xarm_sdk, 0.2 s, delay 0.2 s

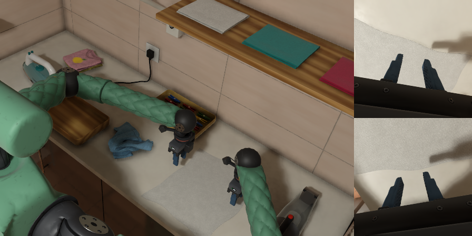R 707 -363 94, -1 0 -100, 100 2 -1, 40. L 713 -88 96, 0 0 -100, 100 2 0, 40. Base. Camera -224 -679 1340, 61 41 -68, 62 -78 8
right.set_servo_cartesian([706.9, -362.6, 93.8, -179.7, 0.1, 91.0])
right.set_gripper_position(312)
left.set_servo_cartesian([713.3, -87.8, 96.4, -179.8, 0.0, 90.9])
left.set_gripper_position(312)
base.move(0.0, 0.0, 0.0)

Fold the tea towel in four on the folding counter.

right.set_servo_cartesian([708.9, -363.8, 91.4, -179.9, 0.0, 89.4])
left.set_servo_cartesian([711.8, -93.1, 92.4, -179.8, -0.1, 89.4])
